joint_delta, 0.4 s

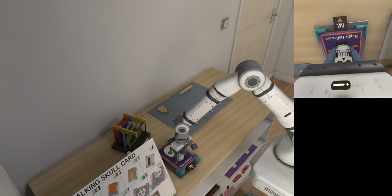R joints -39 39 105 0 36 41, 475 332 45, 1 0 -100, 3 100 0, 45. Torso joints 544. Base. Camera -34 1005 1049, 59 -54 -59, -70 -71 -5

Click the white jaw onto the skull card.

R500492503500504499490 B500500500
